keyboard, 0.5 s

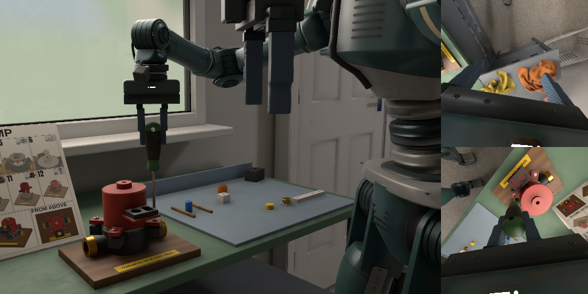R -140 137 895, 0 100 0, -99 0 -16, 31. L 47 27 467, 0 100 0, 13 0 -99, 110. Base. Camera 393, 0 17 99, 100 0 0

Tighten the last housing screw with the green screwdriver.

R> a4 s4 q64 x9
